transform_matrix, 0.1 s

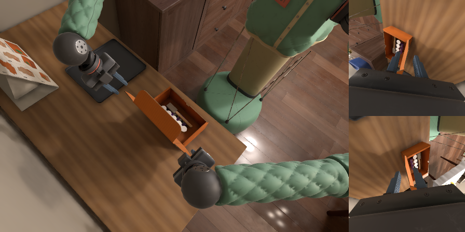R 855 -247 216, -36 37 -86, -91 6 41, 34. L 878 100 217, -40 -31 -86, 91 -6 -41, 35. Base. Camera 1078 120 866, -38 -21 -90, -67 74 11
right matrix: -0.201 -0.911 -0.361 0.855 -0.928 0.058 0.369 -0.247 -0.315 0.409 -0.856 0.216; gripper: 0.034
left matrix: -0.080 0.911 -0.404 0.878 0.948 -0.056 -0.314 0.100 -0.308 -0.408 -0.859 0.217; gripper: 0.035
base: 0.000 0.000 0.000

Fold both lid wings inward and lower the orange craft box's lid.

right matrix: -0.205 -0.910 -0.360 0.853 -0.928 0.063 0.368 -0.245 -0.312 0.409 -0.858 0.211
left matrix: -0.084 0.911 -0.403 0.875 0.948 -0.052 -0.315 0.098 -0.308 -0.408 -0.859 0.212
